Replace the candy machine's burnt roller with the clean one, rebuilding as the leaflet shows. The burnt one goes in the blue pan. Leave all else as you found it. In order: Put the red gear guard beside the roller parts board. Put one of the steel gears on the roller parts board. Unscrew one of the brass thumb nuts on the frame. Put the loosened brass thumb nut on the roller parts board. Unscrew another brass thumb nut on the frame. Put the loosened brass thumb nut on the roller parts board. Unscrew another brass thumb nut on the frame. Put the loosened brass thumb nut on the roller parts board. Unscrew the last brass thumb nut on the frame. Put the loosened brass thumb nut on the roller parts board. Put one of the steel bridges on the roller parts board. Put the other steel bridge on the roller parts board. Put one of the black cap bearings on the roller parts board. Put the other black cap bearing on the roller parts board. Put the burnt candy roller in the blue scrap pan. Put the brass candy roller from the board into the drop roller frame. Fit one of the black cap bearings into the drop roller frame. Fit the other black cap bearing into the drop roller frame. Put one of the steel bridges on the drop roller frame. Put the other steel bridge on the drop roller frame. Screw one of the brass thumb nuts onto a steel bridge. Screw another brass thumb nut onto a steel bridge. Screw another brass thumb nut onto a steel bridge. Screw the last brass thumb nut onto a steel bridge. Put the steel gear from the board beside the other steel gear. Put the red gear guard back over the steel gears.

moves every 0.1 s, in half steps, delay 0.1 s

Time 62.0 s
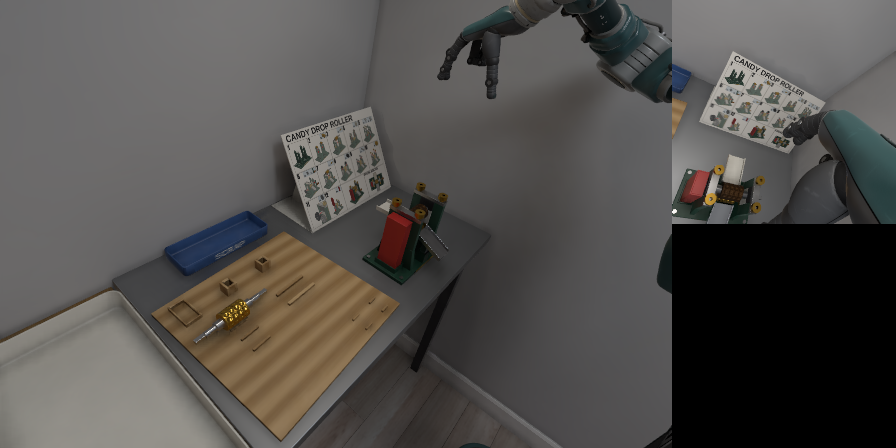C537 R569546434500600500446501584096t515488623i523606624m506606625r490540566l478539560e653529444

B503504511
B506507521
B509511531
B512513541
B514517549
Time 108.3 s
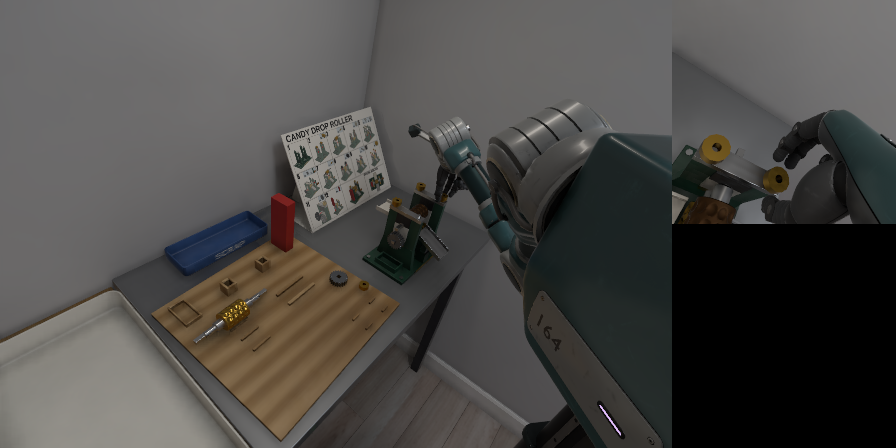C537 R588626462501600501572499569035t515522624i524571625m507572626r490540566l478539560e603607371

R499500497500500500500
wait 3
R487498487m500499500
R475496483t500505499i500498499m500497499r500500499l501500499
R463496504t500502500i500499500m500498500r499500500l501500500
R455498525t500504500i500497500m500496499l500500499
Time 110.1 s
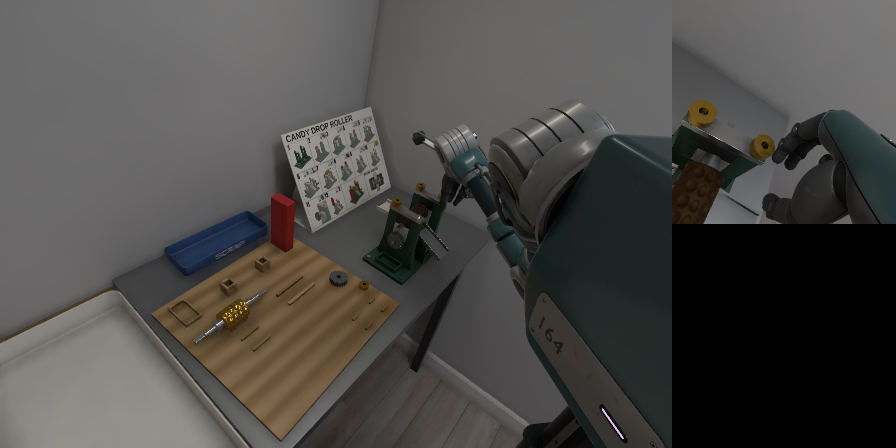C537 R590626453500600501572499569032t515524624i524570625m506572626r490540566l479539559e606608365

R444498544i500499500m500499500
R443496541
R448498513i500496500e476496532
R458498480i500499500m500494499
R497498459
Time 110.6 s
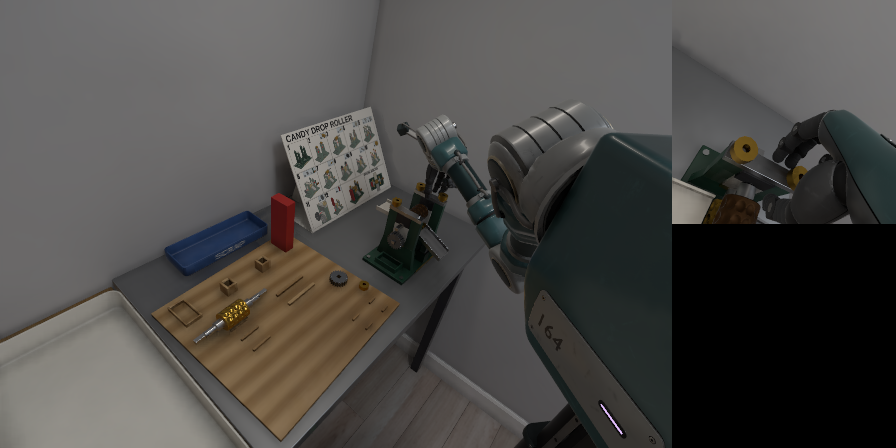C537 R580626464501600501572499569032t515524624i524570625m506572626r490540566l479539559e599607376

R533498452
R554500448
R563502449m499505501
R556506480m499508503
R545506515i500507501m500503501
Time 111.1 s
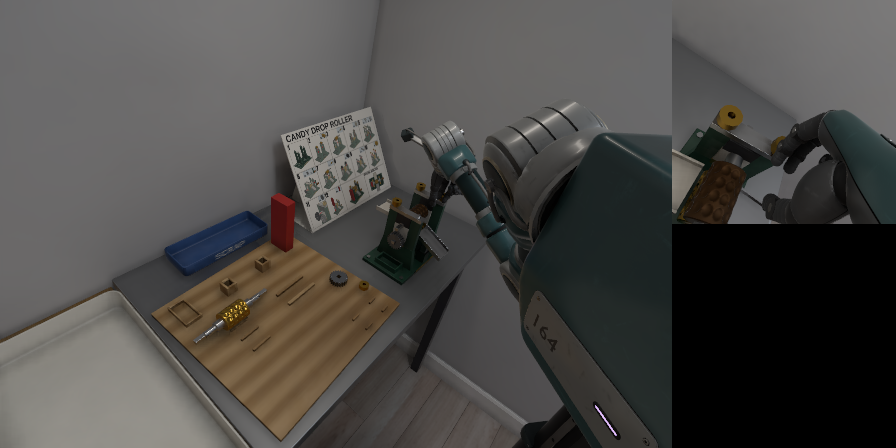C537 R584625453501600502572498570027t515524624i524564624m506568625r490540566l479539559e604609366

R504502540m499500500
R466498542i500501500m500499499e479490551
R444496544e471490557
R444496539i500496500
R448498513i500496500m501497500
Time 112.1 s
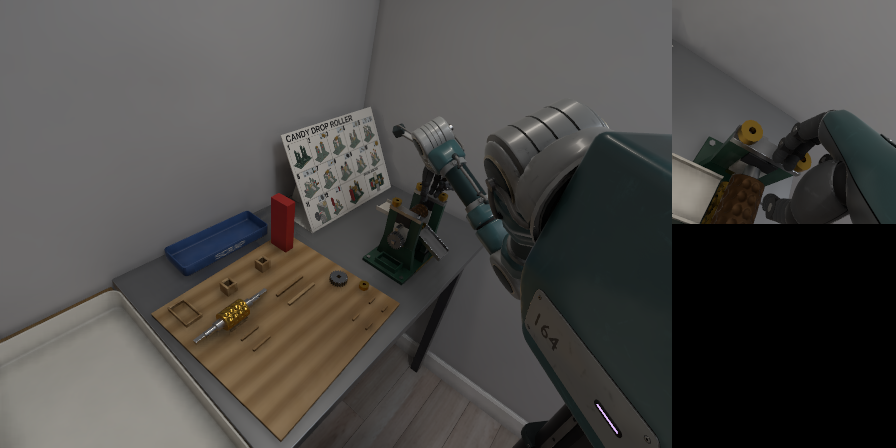C537 R578625458500600502571498570029t515524624i524570625m508566624r490540566l479539559e600608371

R557506478m499509503
R546506516i500507501m500503501
R504502540i500503500e497488536
R465498544m500499500
R445496542i500499500
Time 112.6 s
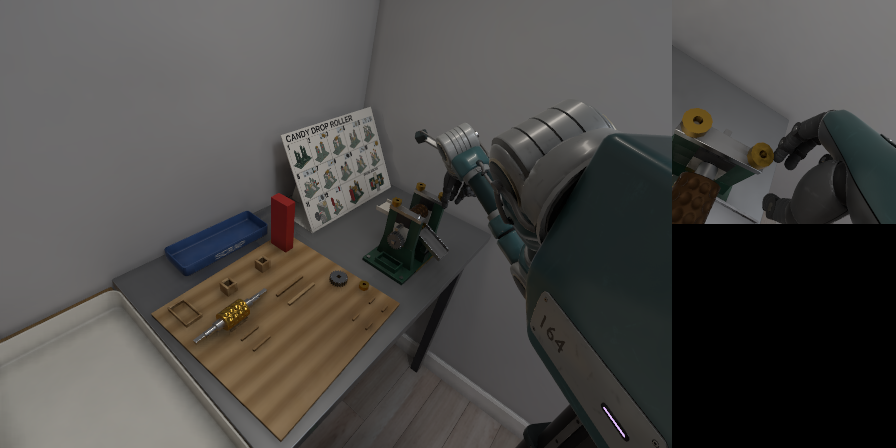C537 R590626456500600501572499569032t515524624i524571625m506571626r490540566l479539559e606607367

R444496539
R448498513i500496500
R458498480i500499500m501494498
R495498457
R533498452m500499500
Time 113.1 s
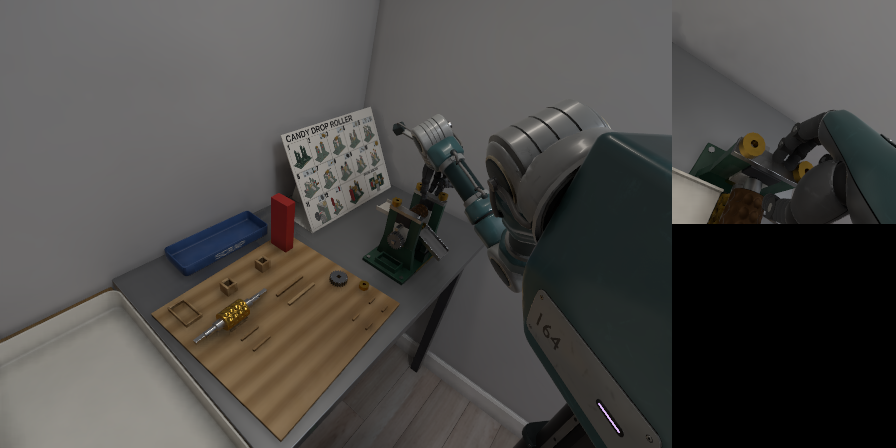C537 R578626462501600501572499569031t515524624i524569625m506570625r490540566l479539559e599607375

R553500450m499500500
R563502449m499504501e539498451
R557506478i500501500m499509503
R545506515i500507501m499503501
R504502540
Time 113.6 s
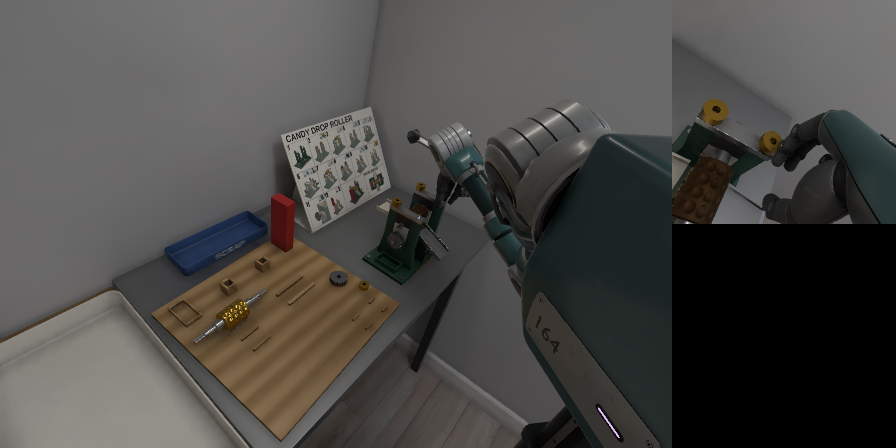C537 R587625452501600502572498569030t515524624i524568625m507570625r490540566l479539559e606608364

R468498542i500501500m500499500
R473498533
R496500523i500496500
R510500511
hold
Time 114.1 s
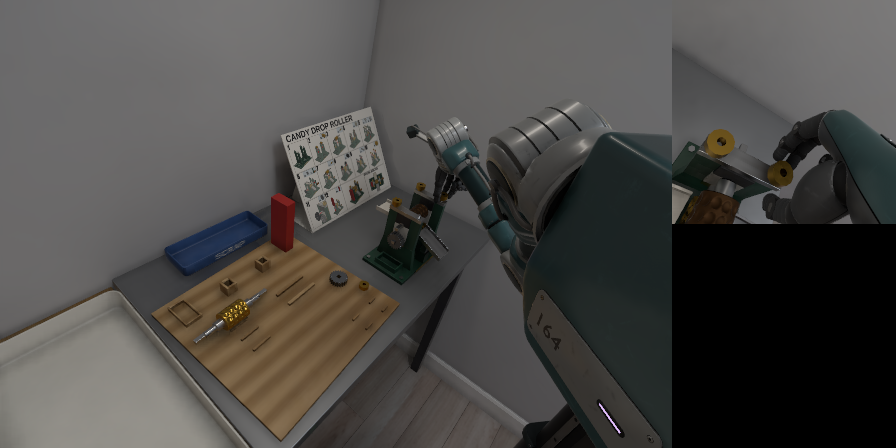C537 R587626461501600501572499569032t515524624i524571625m506570625r490540566l479539559e603606372

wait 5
R498498496
hold
hold
hold
R489498487
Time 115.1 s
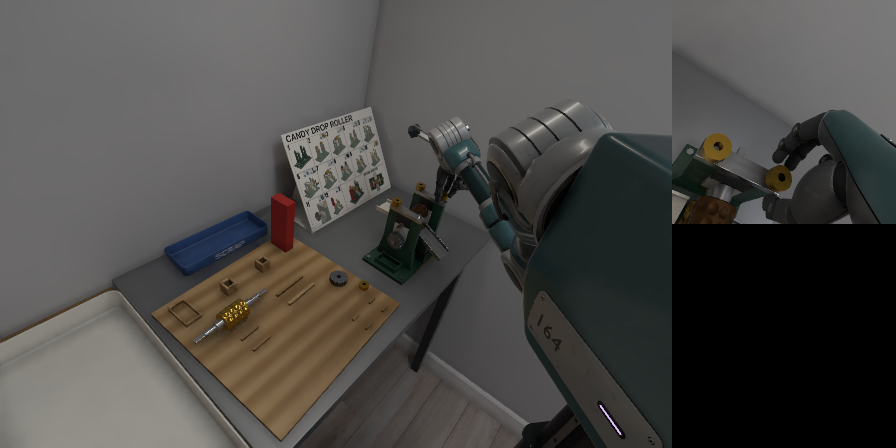C537 R588626462501600501572499569031t515524624i523569625m506570625r490540566l479539559e604606372

R478498482
R464498502
R453498524
R446498512m501495499
R455500482m501492498e489504507
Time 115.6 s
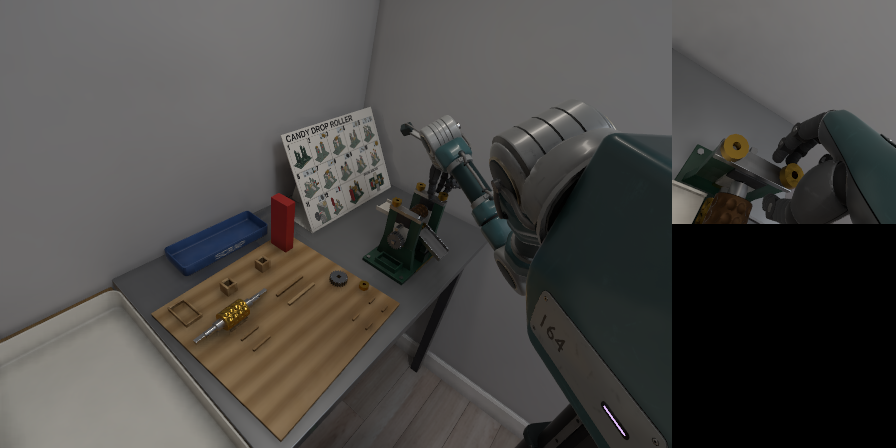C537 R582625463501600501572499569034t515524624i523570626m506575627r490540566l479539559e601607374

R495498457e512504479
R535498453m500499500
R556500449m499501500
R562504451m498507502
R556506480i500502500m499509503
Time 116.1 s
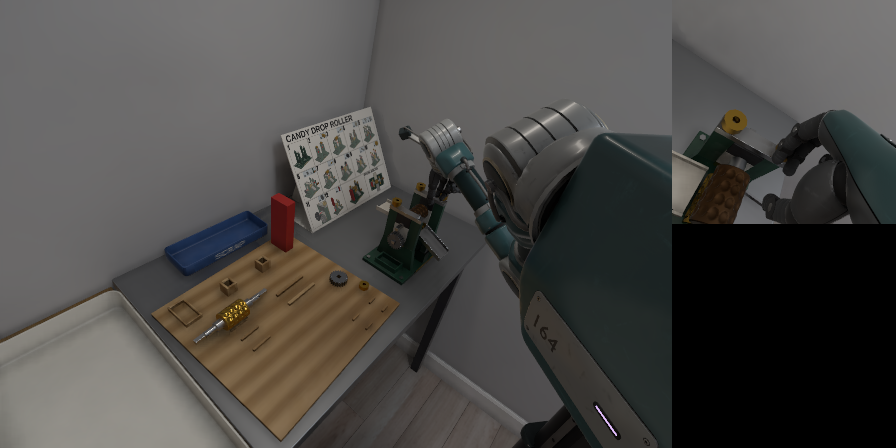C537 R582624453501600502571498570027t515524624i524565625m507566624r490540566l479539559e603608369

R544504517i500507501m500503501
R503500539i500502500m501500500
R464498541m500499500
R444498544
R443498541
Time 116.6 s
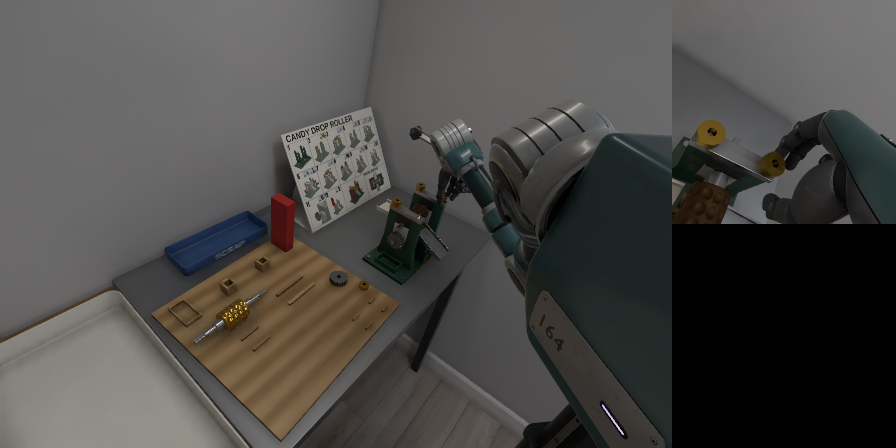C537 R587625459501600501573499569034t515524624i523575626m506571626r490540566l479539559e604607369

R445498514i500495500e476496532
R458498480i500499500m501493498
R497496459
R533498452m500499500
R553500450m499501500
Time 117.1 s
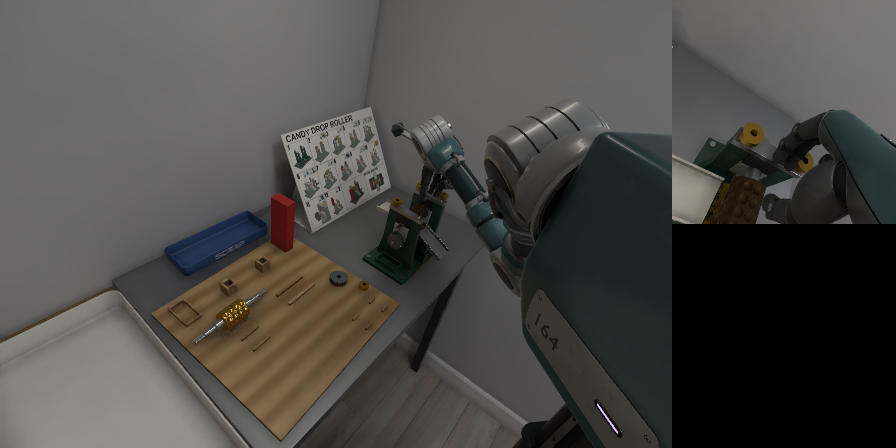C537 R578625459500600502572498570030t515524624i523570625m508568625r490540566l479539559e600607374

R561504448m499505502
R556506480m499508503
R544506517i500506502
R504500540m500501500
R464498541m500499500
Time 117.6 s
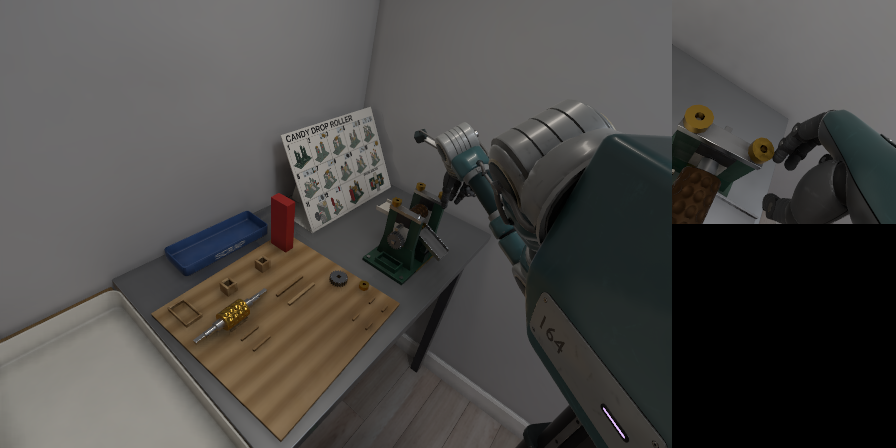C537 R590625455500600501572499569032t515524624i523570626m506571626r490540566l479539559e606607365

R445496542i500499499e471492557
R447498543
R471498537i500495499m501496499
R500498523i500499500m501494498
R530498492
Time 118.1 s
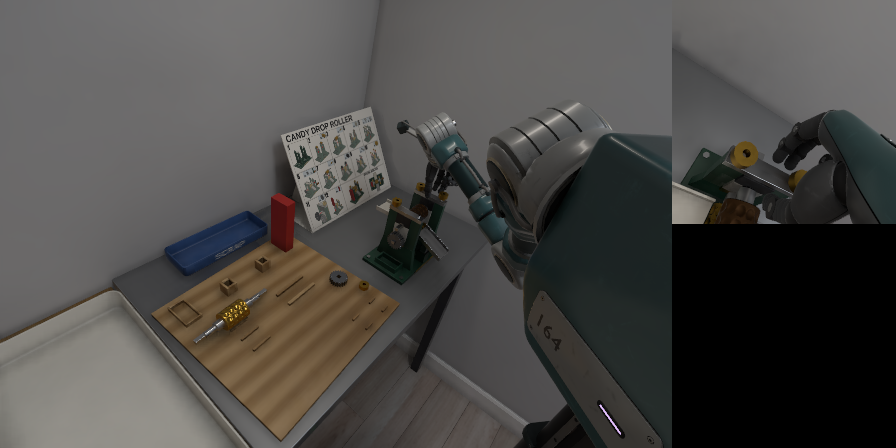C537 R582625466501600501572499569031t515524624i523569625m507570625r490540566l479539559e601605377

R541500466i500501500m500500499
R529500466m500501500
hold
R498498499
hold
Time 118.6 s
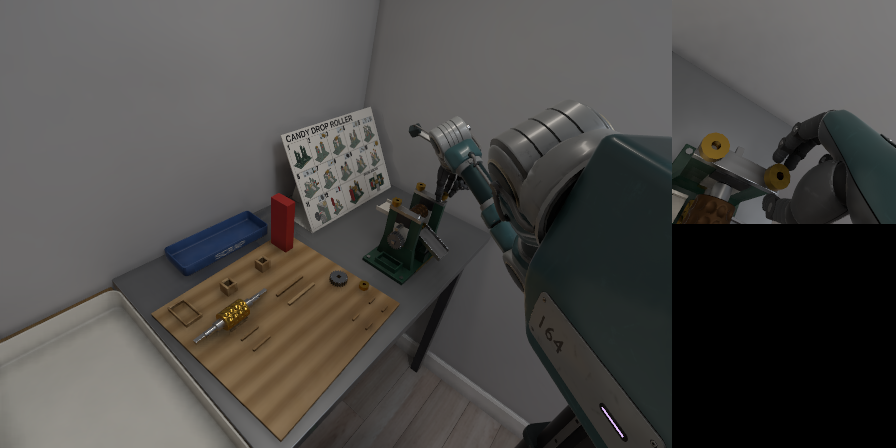C537 R588625461500600501572499569031t515524624i523570625m507570625r490540566l479539559e604606372

hold
R499498497500498500500t500505500i500496500m500495500
hold
R498500496500496500500t500505500i500496500m500495500
R498500496500494500500t500504500i500495500m500495500
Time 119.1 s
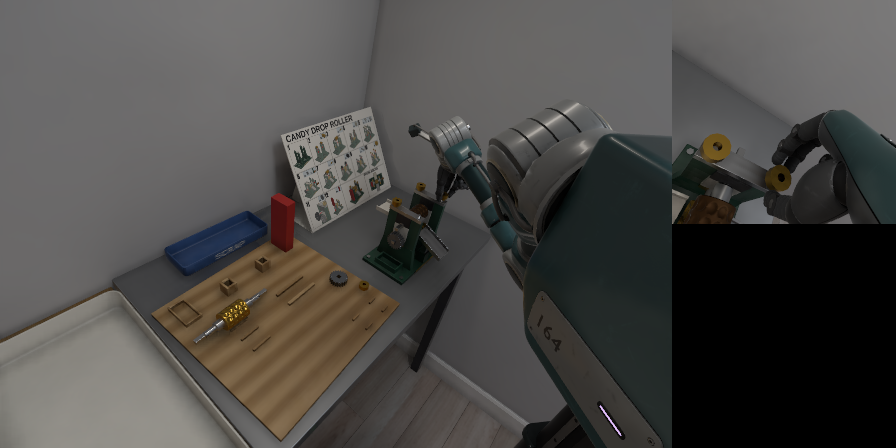C537 R588625462500600501572499570023t515528624i523566625m507566625r490540566l479539559e604606372

R499500497500492500500t500504500m500498500
R499498497500482500500t500500499i500499500m500499500
R498500496500450500500t500506498i500498499m499498499r500500499l500500499
R498500496500416500500t501511497i499495499m499495498r500500497l501500497e566468460
R499498497500398500500t501514496i499494498m500493497
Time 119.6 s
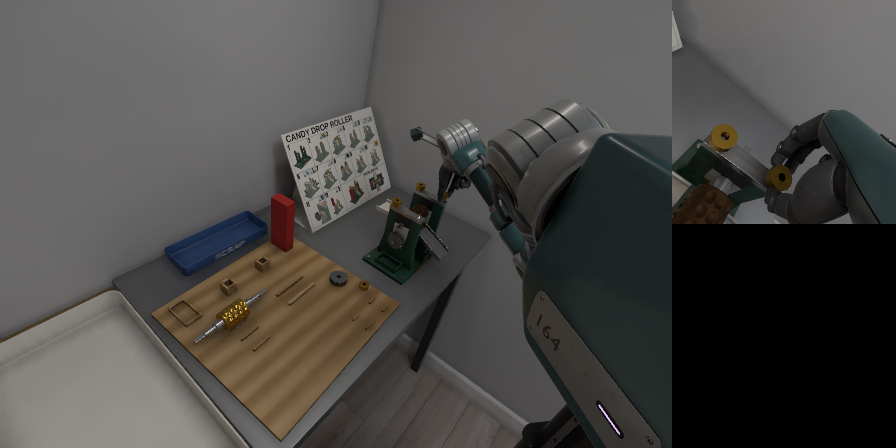C537 R588625461501600501552499585019t515530624i524564625m506564625r490540565l478539559e608605369

R499498497500394500500i499494498r500500497l501501497
R499498497502394501500i499493498m500493498r500500497l501501497
R499498497502394501500t499512496
R499498497501392503500r500500497l500500498e541440517
R498498499499392502500t499512497m500492497l500500498e518456536
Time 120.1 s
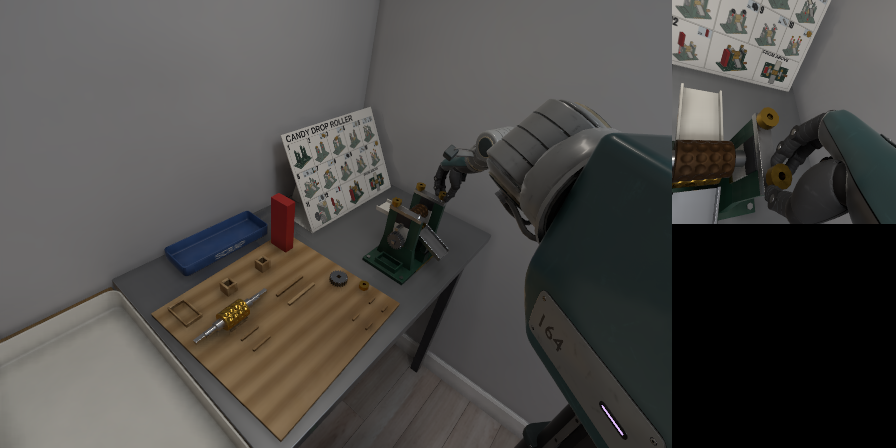C537 R588625461502600501465500594017t516532624i524564625m506564625r490540561l479540554e625591362

R498496499501396503500r500501497l500500498e480496553
R498496499502398501500e448526567
R497498498500396500500e446512579
R497500498500392500500m500493497r500501499l500501499
R498498499500392500500
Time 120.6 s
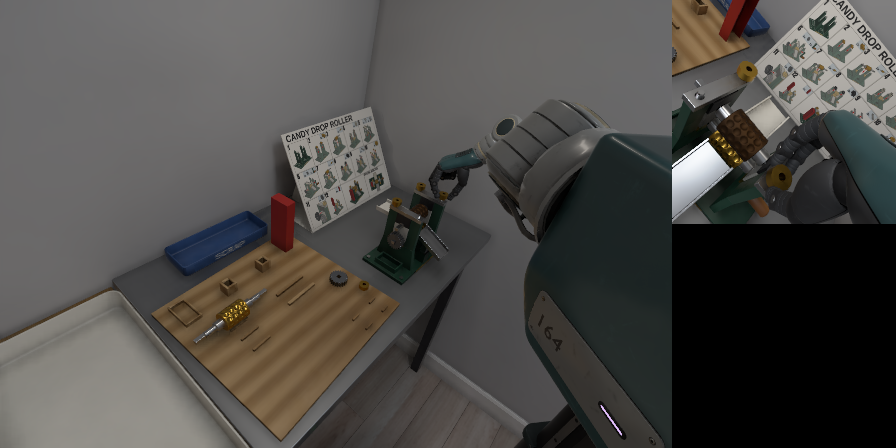C537 R588625462501600501405501530017t515531624i524563625m506563625r490541557l479540552e621589374

R499496497498398499500
R498486496498434499500r499501499l500501499
R498476496498478499500
R497466493500516500500t500511497i499495499m500494498r500501499
R493462489500534500500i499495498
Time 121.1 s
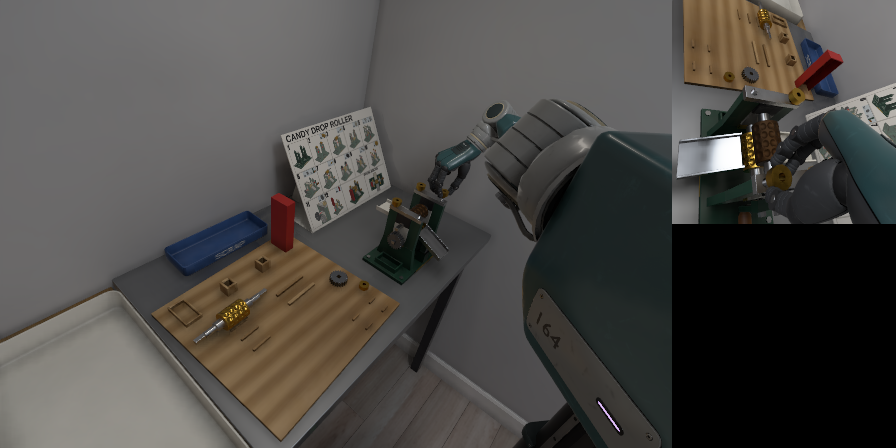C537 R588623462501600501403501476017t515531624i524563625m506563625r490542556l478542551e617579390

R475470471500532500500
R455482455498524499500
R431492431498516499500
R414498414500512500500
R405500402502512501500
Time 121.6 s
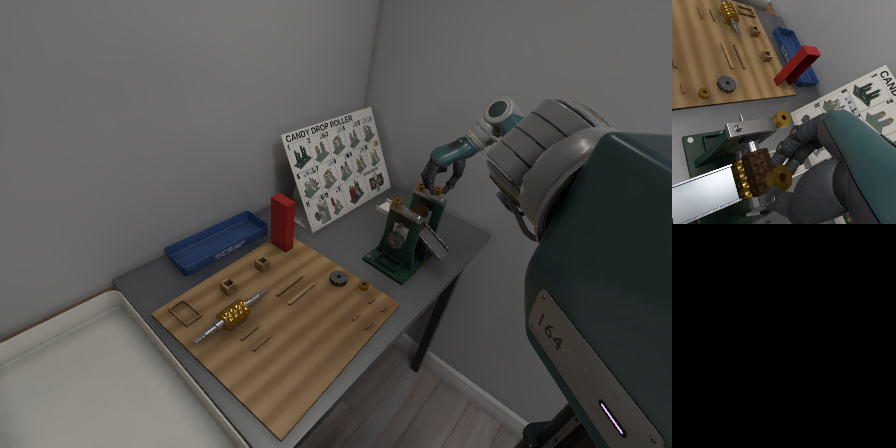C537 R576617449501600501400501499018t514531624i524563625m506564625r490543556l478542551e622586376

R402500398499512502500t501512496i499494498m500493497
R401500400499512502500t501513496e488546449
R403504401499512502500e483544455
R407524405499512502500e479546450
R413548411500512500500e476544446
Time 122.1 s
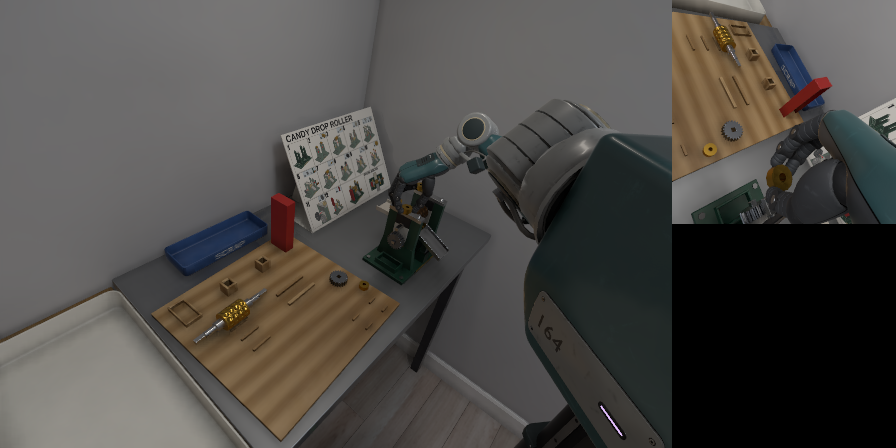C537 R554618427501600501400501509017t515531624i524563625m506563625r490543556l478542551e620595365

R422574419500512500500t501511497i499495499m500494498e478540443
R431592429499512502500t501512497i499494499
R438604435499512502500t501513496m500493497e481530442
R438606435500512500500e501506463
R440606436500512500500e518486490
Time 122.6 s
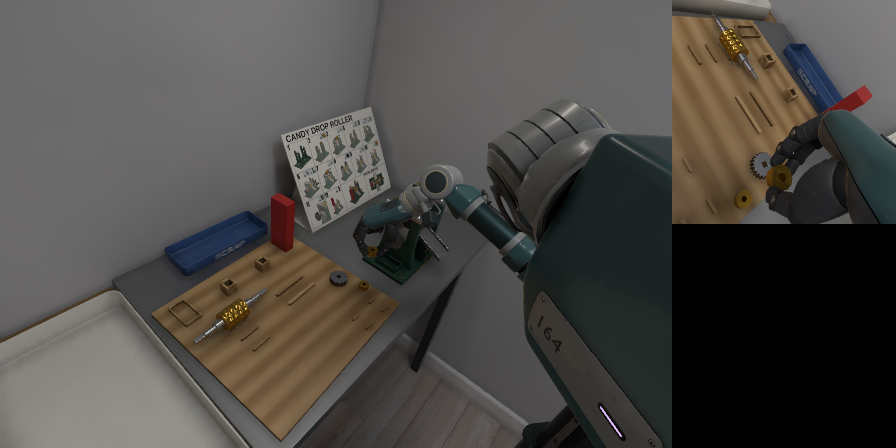C537 R536640409501600500402500519017t515531624i524563625m506563625r490543556l478542551e615605350

R445606440502512501500e515486506
R458602454502508501500e505494512
R473594470e502494524
R488574486500502500500e503488534
R499550495e504492525
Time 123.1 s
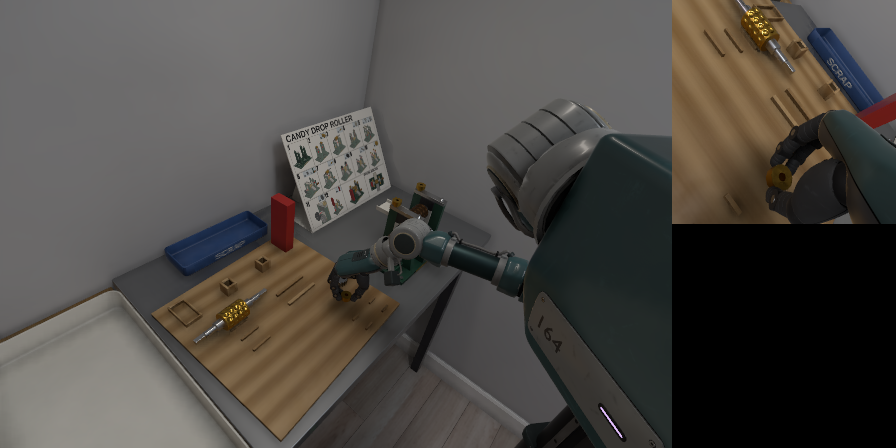C537 R525665398501600501403500526017t515531624i524563625m506563625r490543556l478542551e617604350

R501524498e500498512
Re500500504
hold
hold
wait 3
R500500500t502513496
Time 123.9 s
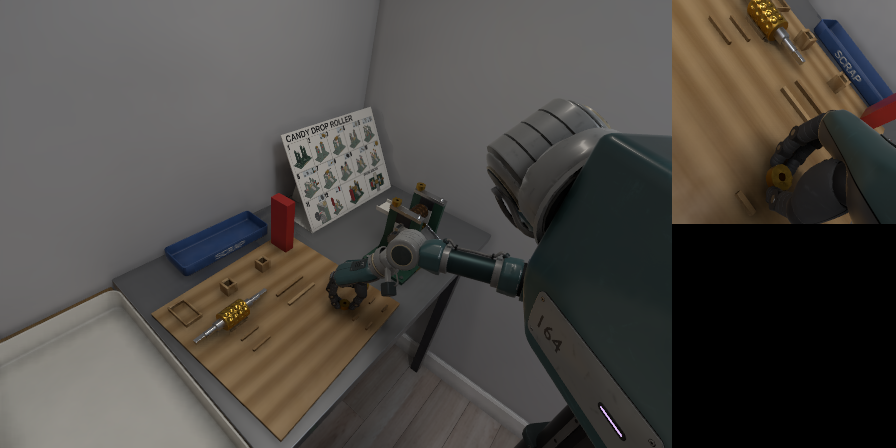C537 R525670398500600501403500526017t515531624i524563625m506563625r490543556l478542551e617602354

Ri498493497
hold
Rt500508498i498495499m501495499
hold
Ri499495499
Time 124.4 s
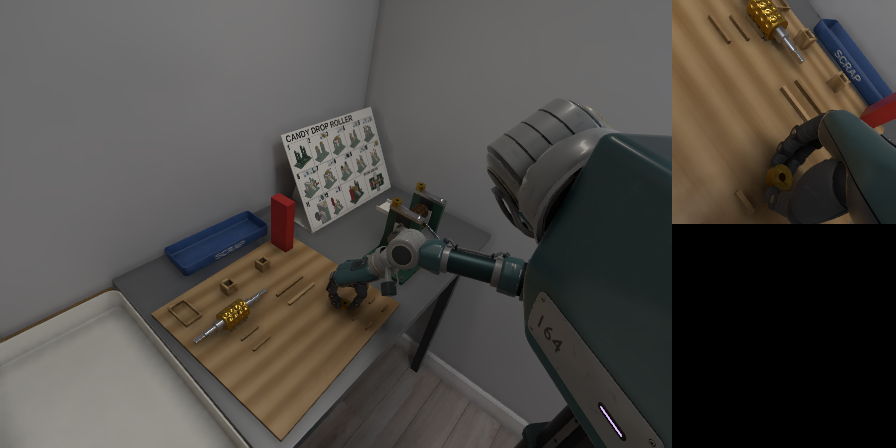C537 R525670398500600501403500526018t515531624i523564625m506564625r490543556l478542551e617602354

Rt500505499i500497499m500497499
Rt500501500i500500499m499499500
R498498499t500499500i500501500m499501500
Ri500502500m500502500
R498488499t500498499i500502500m500502499
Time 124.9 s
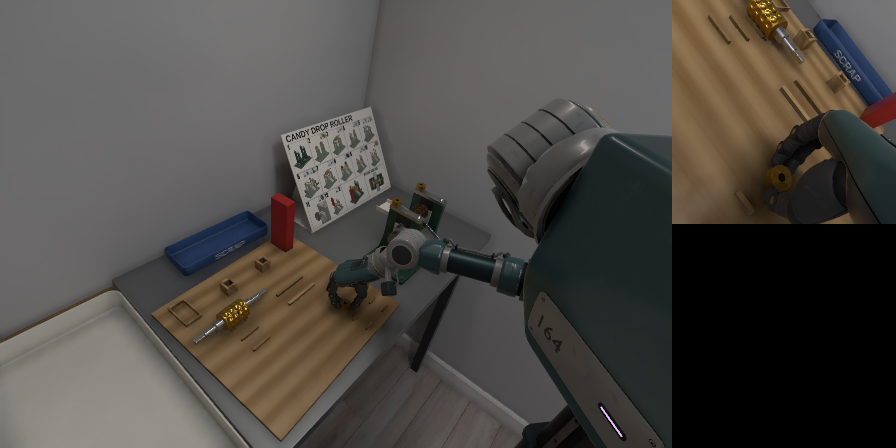C537 R525669398500600501403500526020t515529625i524565625m506564626r490543556l478542551e617602354

R499470497t500498500i500503500m500503500
R502446501500504500500t500494500i500506500m500506500r500498502l500499501
R506426510500514500500i500504500r500498506l501498505
R517414526500528500500r500500505l500499504
R528410542500546500500i500501500r500500503l501499506
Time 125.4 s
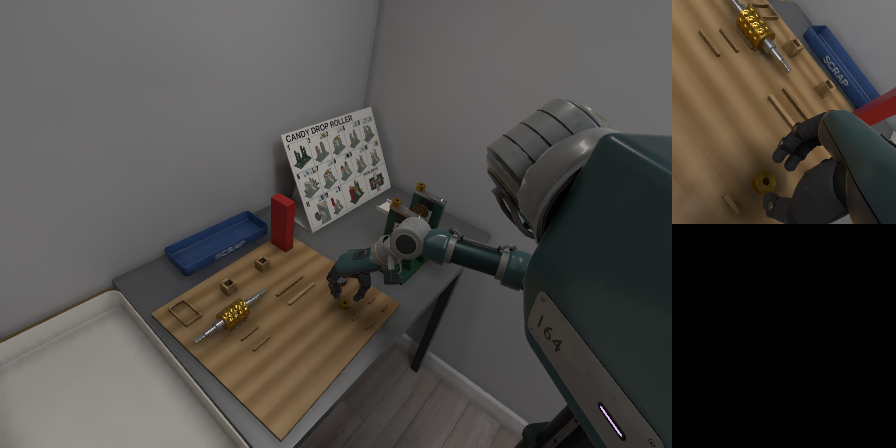C537 R525660399500600501405500530032t515524624i524571625m506571626r490541558l478540552e619601354

R540410558500562500500t500499500r500500502e504500481
R544404568500572500500l500499504e495506492
R546400571501576498500r500500502l500500502e483514506
R545398573501576498500r500500502e467526520
R547406577501578498500e459528541
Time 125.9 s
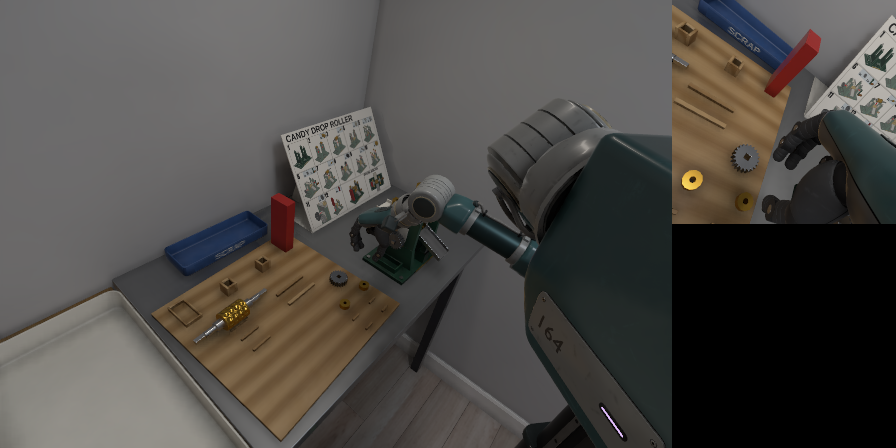C537 R535636414500600500432500573034t515522624i524572625m506572626r490541563l478539559e619601350

R554420586501580498500r500500502
R559442596501580498500
R568470605500580500500r500499501
R570490609500578500500
R573500613501576498500
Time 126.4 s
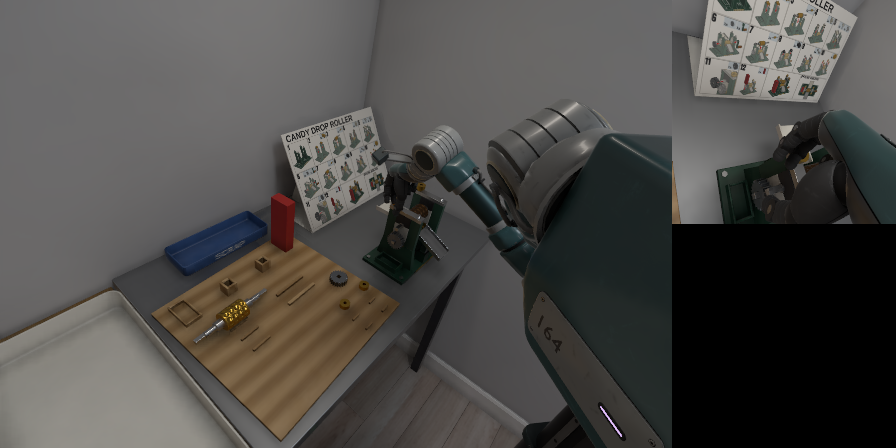C537 R550619436500600501494499600034t515522624i524572625m506572626r490541566l479539559e609607362

R571500612499576497500e452494576
R570500609499574497500
R564500601501568498500
R552500584501558498500e446488563
R539508560501544498500e454492547
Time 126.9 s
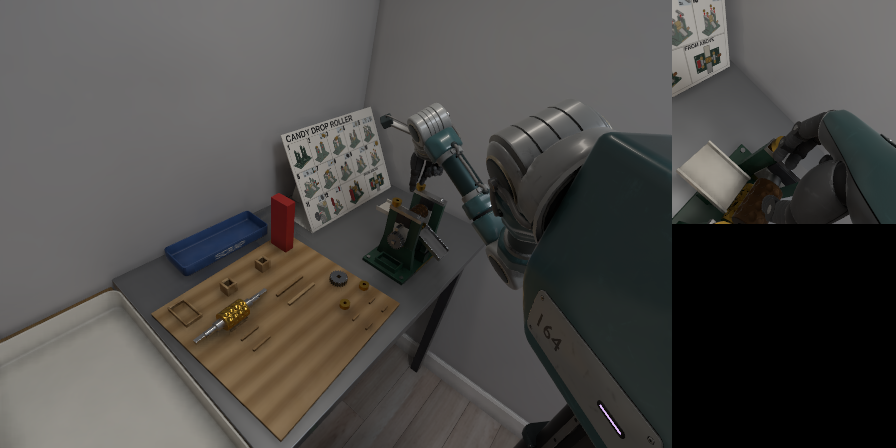C537 R568618464499600500554500584034t515522624i524572625m506572626r490540566l479539559e597606379

R522524537501528498500
R512538519502514497500
R503538507
R500528500
R499514497500500500500
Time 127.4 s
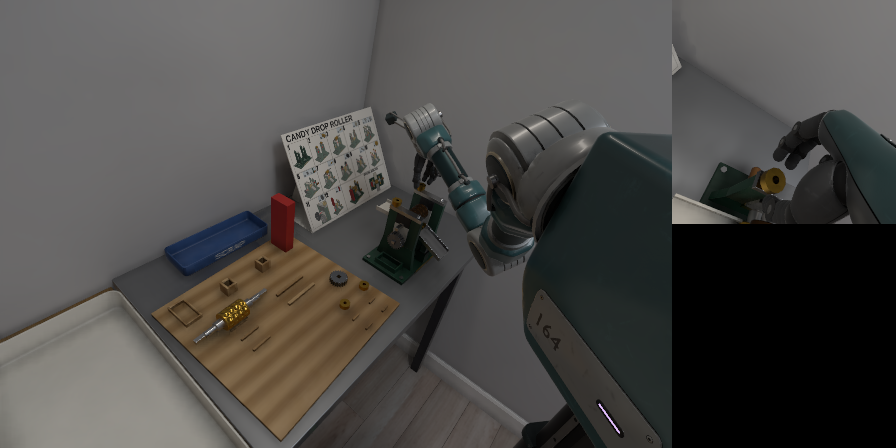C537 R575624473501600501572499569034t515522624i524572625m506572626r490540566l479539559e591606384

hold
R497500498
hold
hold
hold
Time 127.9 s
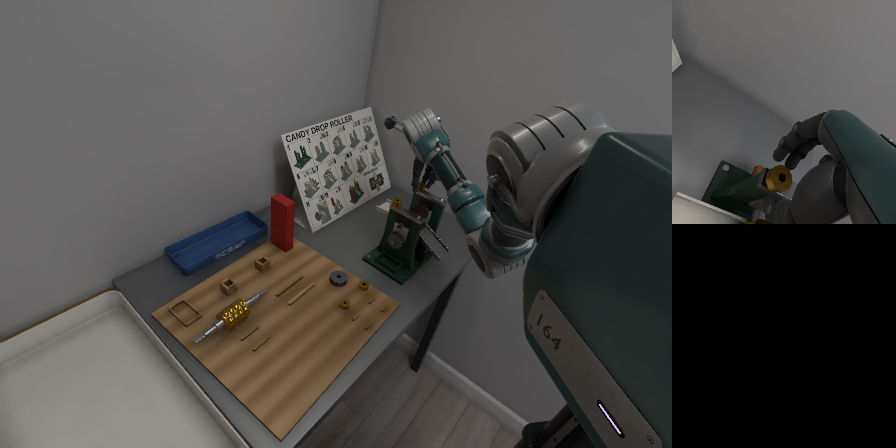C537 R575627473500600501572499569034t515522624i524572625m506572626r490540566l479539559e590606383

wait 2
R498496496
hold
R499498497
hold
R498500496t500501500i500498500m500498500
R490498489t500504500
R480496483t500501500i500499500
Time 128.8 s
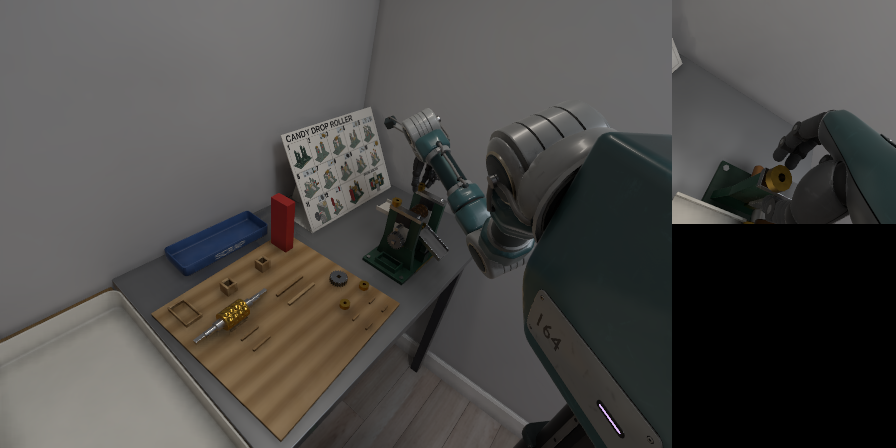C537 R575626473500600501572499569034t515522624i524571625m506571626r490540566l479539559e590606383

R468496499
R456498523i500499500
R448498513i500497500
R453500486i500499500m501493498
R488498461m501495498
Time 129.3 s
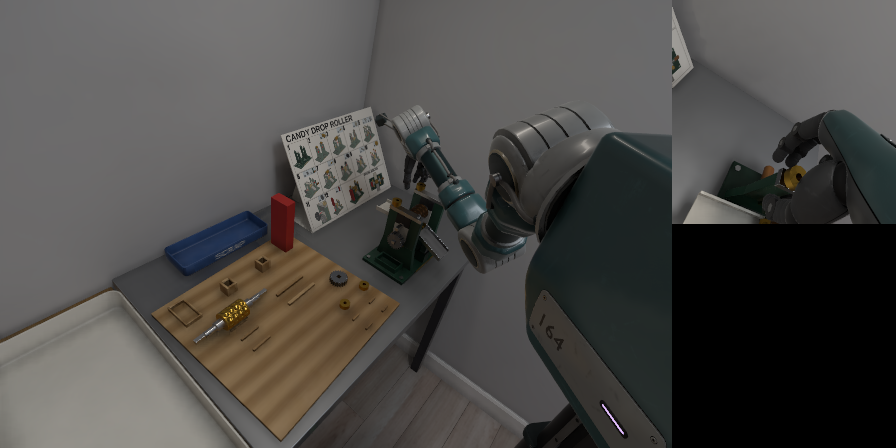C537 R567626475500600501572499569033t515524624i524570625m506573626r490540566l479539559e586606386

R530498453m500498499e530510469
R553498450m500501500e542510460
R563502449e542510457
R556506477m499508503e529502475
R546506513i500506501
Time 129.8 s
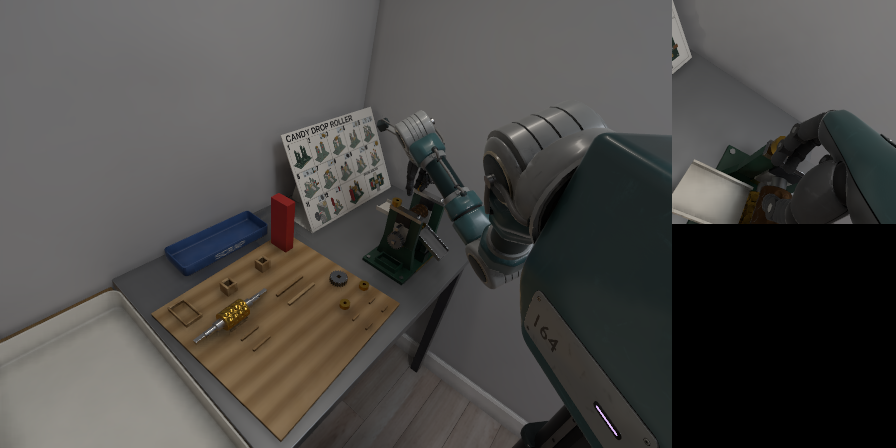C537 R572625463501600502572498570029t515523624i524566625m507569625r490540566l479539559e593609376

R508502537m500500501
R470500543i500501500m500499500
R447496543
R442496543i500496500
R446496517
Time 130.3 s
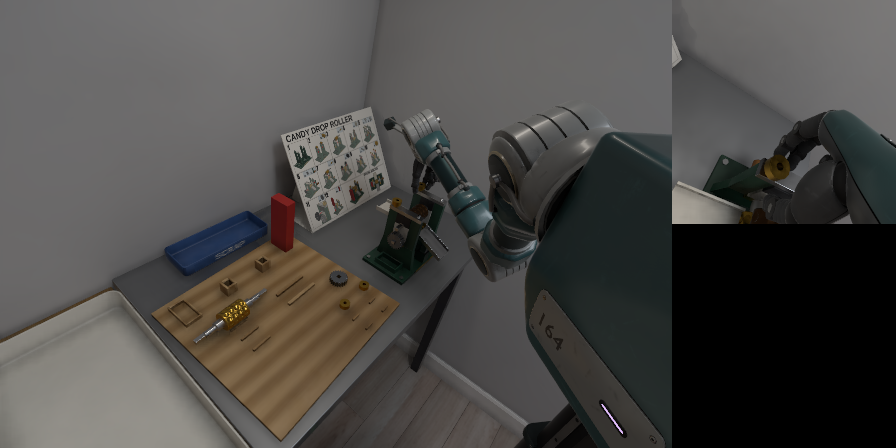C537 R572626473501600501573499569035t515524624i524572626m506575626r490540566l479539559e588606385

R454498484m501494498
R491498460
R530498453m500499500
R553500450e542510460
R562502446m499504502
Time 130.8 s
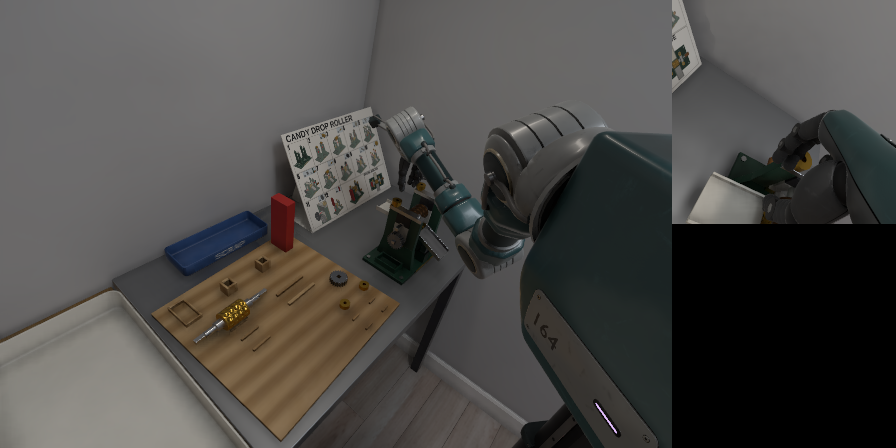C537 R566625469500600502571498570028t515523624i523569626m508564623r490540566l479539559e589608381

R558506477m499508503
R546506513i500506501
R506502536m499500500
R468498542m500499500
R447496543
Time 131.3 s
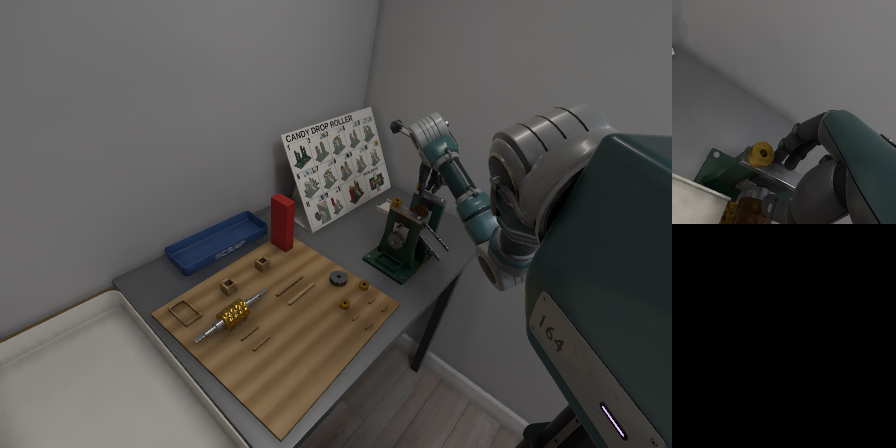C537 R577626467500600501572499569032t515524624i523570626m506571626r490540566l479539559e593608379

R442496543i501496499
R446498517i501495499
R455498482i500499500m501494498
R491498460m500498499e511510481
R530498453
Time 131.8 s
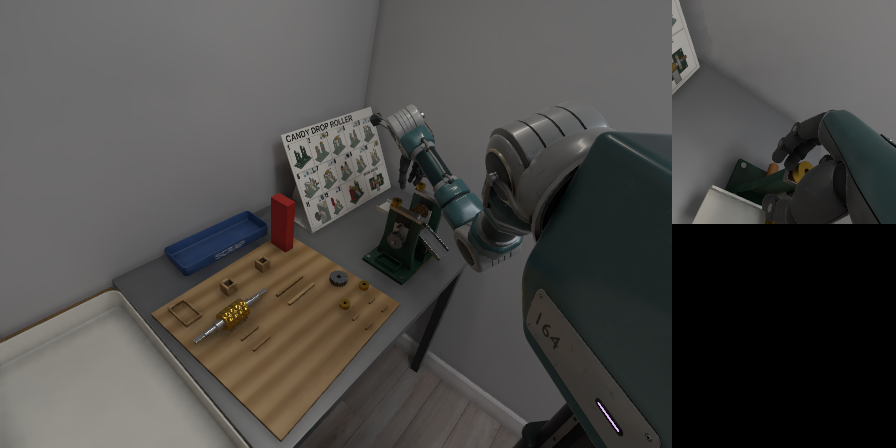C537 R564626472501600501572499569031t515523624i524570625m507570625r490540566l479539559e586607385

R553500450
R562502446m499504501
R558506477m499508503
R548506513i500506501
R508502537m500501500
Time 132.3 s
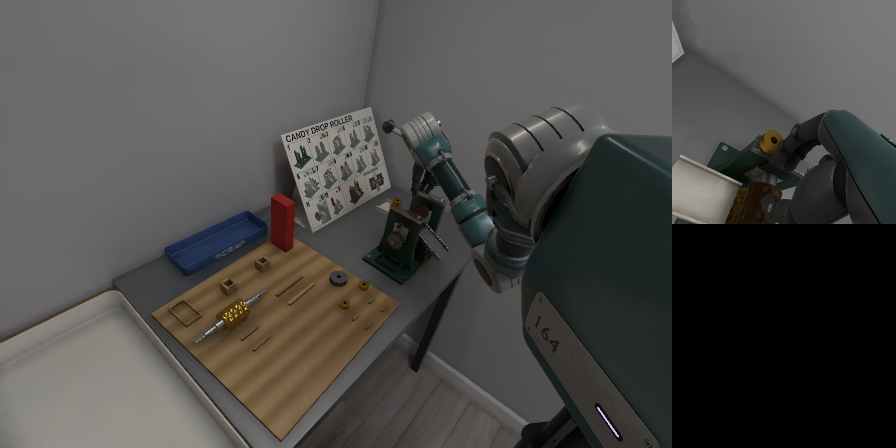C537 R574625463501600502572498569031t515523624i523568625m507570625r490540566l479539559e593609377

R468500542i500501500m500499500
R444498544m500499500
R443496541i501496499
R446496517i500495499e473488530
R456498483i500499500m501494498
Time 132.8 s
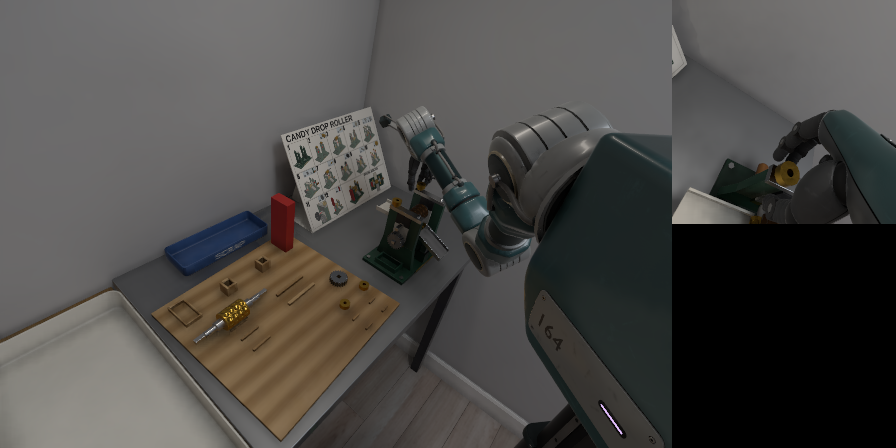C537 R569626475500600501572499569034t515523624i524570625m506574626r490540566l479539559e586606387

R491498460m500497499
R530498453m500499500
R551500449
R562504446m499504501
R558506477m499508503
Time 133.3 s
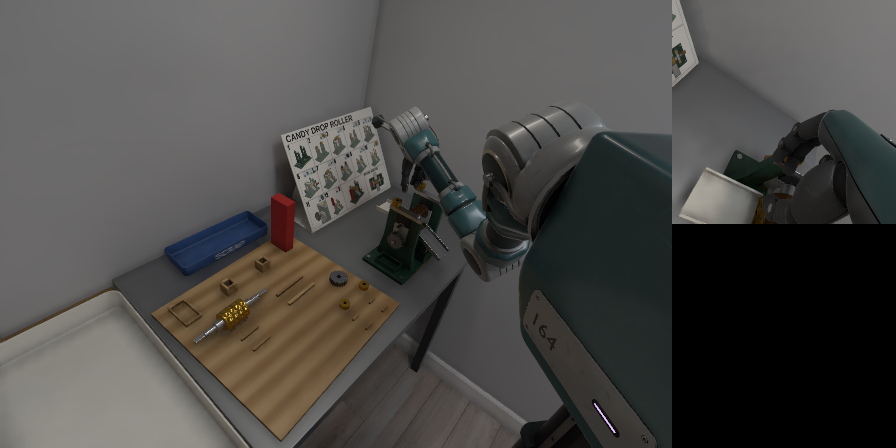C537 R569624466501600502571498570028t515523624i524567625m507565624r490540566l479539559e591609378

R548506513i500506501
R508502537m500501500
R468500542i500501500m500499500
R444496544i500499500e465482551
R443496541
